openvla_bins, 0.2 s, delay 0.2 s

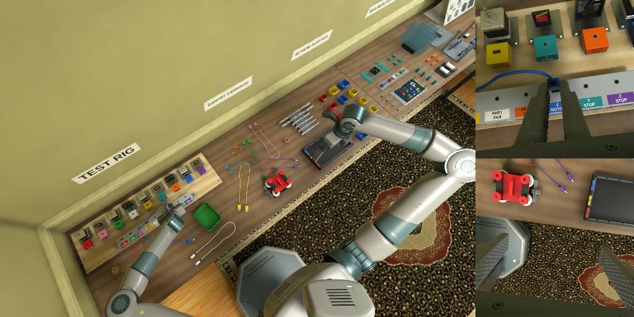R 390 -36 1053, 0 40 91, 81 -53 24, 128. L -365 260 1285, -34 -9 94, 81 -53 24, 16. Base. Camera 1353, 0 -40 -92

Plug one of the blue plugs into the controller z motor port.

128 128 128 128 128 128 255 129 131 131 128 126 129 0 128 128 128
